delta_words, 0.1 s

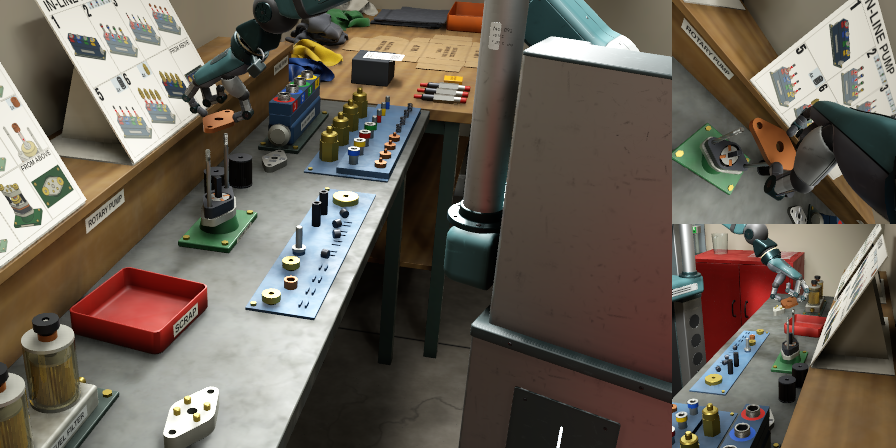R -185 461 1399, 6 98 21, -96 0 28, 31, tips 15 16 109, 16 78 108, 6 46 63. Base. Camera 1472, 1 42 91, 100 -3 0

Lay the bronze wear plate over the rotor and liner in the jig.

R left 3 down 11 near 2 cw 1 close 16t501517495i503483494m500500500 B500500500
